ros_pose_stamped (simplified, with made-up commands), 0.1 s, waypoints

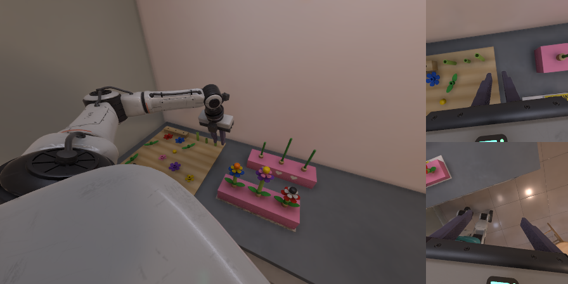R 366 -246 339, 0 0 -100, 0 -100 0, 128. L 487 468 107, 28 14 -95, 45 -89 0, 27. Base. Head 51 40. Camera 124 66 550, 48 60 -64, 78 -63 0
right_pose: {position: {x: 0.3655, y: -0.2460, z: 0.3394}, orientation: {x: -1.000, y: 0.001, z: 0.000, w: 0.001}}
right_gripper: {position: 0.1280}
left_pose: {position: {x: 0.4867, y: 0.4685, z: 0.1072}, orientation: {x: -0.960, y: -0.231, z: -0.154, w: 0.036}}
left_gripper: {position: 0.0265}
base: {forward: 0.0000, left: 0.0000, turn_left: 0.000}
head: {pan: 0.891, tilt: 0.693}

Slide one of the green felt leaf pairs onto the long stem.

right_pose: {position: {x: 0.3646, y: -0.2462, z: 0.3394}, orientation: {x: -1.000, y: 0.001, z: 0.000, w: 0.000}}
left_pose: {position: {x: 0.4418, y: 0.5562, z: 0.0872}, orientation: {x: -0.929, y: -0.340, z: -0.137, w: 0.047}}
base: {forward: 0.0000, left: 0.0000, turn_left: 0.001}
head: {pan: 0.883, tilt: 0.694}
